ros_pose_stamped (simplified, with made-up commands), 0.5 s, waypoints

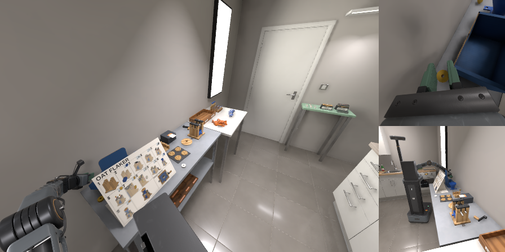R 20 -713 116, -52 -62 -59, -76 65 0, 25. Base. Head -130 29. Camera -118 96 772, -56 -67 -49, -77 64 0
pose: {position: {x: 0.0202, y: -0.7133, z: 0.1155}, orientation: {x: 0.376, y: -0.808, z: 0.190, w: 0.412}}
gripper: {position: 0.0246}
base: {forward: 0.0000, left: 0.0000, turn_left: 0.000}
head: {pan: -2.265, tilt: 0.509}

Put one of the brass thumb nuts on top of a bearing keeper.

pose: {position: {x: -0.0238, y: -0.6550, z: 0.2994}, orientation: {x: 0.415, y: -0.786, z: 0.210, w: 0.407}}
gripper: {position: 0.0000}
